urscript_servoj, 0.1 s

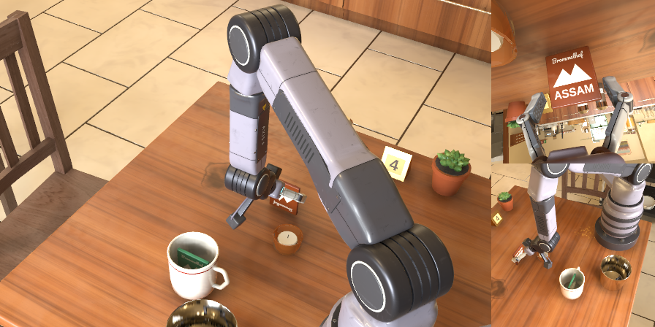R joints -15 62 119 60 -46 1, 441 -14 62, 49 -52 -70, 73 69 -1, 72. Camera -449 335 972, 72 -22 -66, -26 -96 4
servoj([-0.2537, 1.0803, 2.0815, 1.0547, -0.8012, 0.0159])
rq_move(56)

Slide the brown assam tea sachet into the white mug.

servoj([-0.2554, 1.0579, 2.0958, 1.0605, -0.7933, 0.0038])
